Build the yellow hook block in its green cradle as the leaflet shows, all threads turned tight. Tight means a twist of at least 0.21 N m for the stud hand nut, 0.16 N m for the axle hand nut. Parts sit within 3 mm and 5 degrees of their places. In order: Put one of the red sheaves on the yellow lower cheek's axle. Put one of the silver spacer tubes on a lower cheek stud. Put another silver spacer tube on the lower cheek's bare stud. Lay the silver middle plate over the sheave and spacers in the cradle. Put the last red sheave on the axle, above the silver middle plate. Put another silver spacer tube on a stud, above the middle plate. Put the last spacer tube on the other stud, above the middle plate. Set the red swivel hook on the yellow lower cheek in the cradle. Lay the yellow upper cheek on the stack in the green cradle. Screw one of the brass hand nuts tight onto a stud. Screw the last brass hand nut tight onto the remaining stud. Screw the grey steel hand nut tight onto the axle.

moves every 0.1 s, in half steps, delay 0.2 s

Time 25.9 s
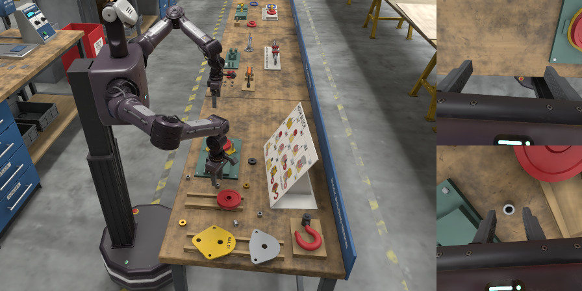C537 R497758526500600500448500414040e457655473 L497727649499600500482500402110e445631695

hold
R498498501
hold
R500498503
hold
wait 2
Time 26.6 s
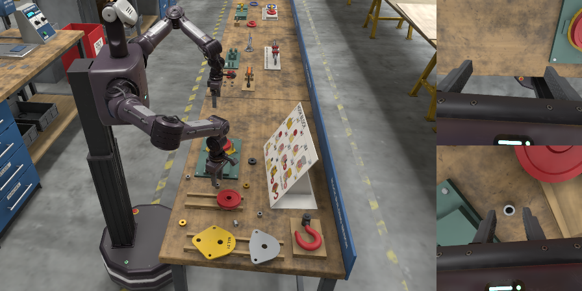C537 R497758526500600500448500414040e457655474 L497727649499600500482500402110e445631695

R497508500500498500500
R497516500
R498524501
R498528501500500500468
R497522500
R497514500
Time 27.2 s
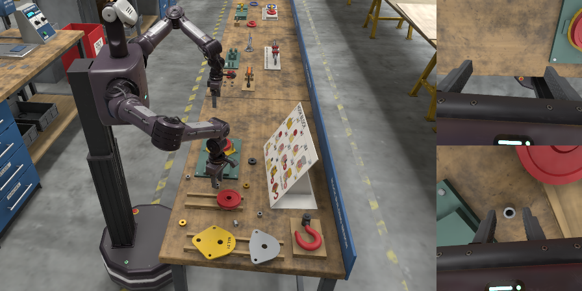C537 R497762527500600500449500414040e458658475 L497727649499600500482500402110e445631695

hold
hold
hold
hold
hold
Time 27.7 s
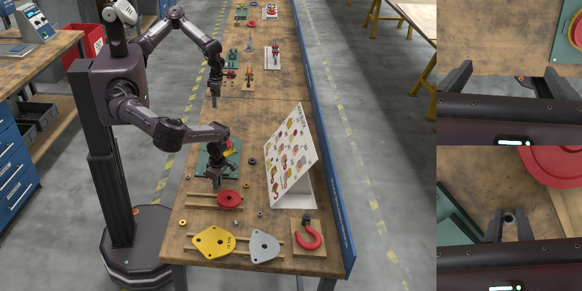C537 R497765527500600500449500414019e458659475 L497727649499600500482500402110e445631695

hold
R497488500
R498474501
R501458512
R508448527e513476510
R516446551e532474533
R522450576500502500500e547476552
